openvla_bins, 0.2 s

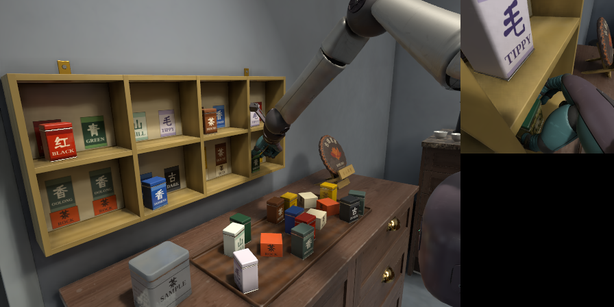R 95 7 1010, -50 66 56, 60 -20 78, 57, tips 15 11 124, 24 83 125, 7 82 125, -9 40 66, -21 39 59. Base. Camera 1241, -4 -97 -22

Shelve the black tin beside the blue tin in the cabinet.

149 129 114 130 131 130 152 128 128 128 128 128 128 128 128 128 128 128 128 128 128 128 128 128 128
